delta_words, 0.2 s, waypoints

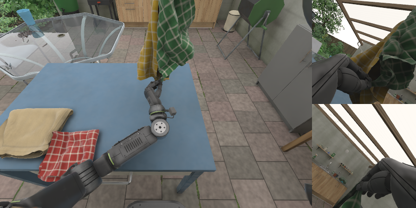R 30 -83 508, 15 58 80, 10 -81 58, 0, tips 15 39 105, 15 47 106, 3 36 105, -11 39 102, -23 40 92. L 15 384 443, 43 -6 90, 83 42 -37, 0, tips 13 -36 105, 19 -42 105, 3 -39 106, -11 -38 102, -23 -40 92. Base. Head 0 50. Camera 1344, 0 77 64, 100 0 0

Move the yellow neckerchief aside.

R right 0 open 1t499518492i501484494m500498499l500500500 L right 1 away 1t501482493i497509496m501505497r500500500l500500500 E500499
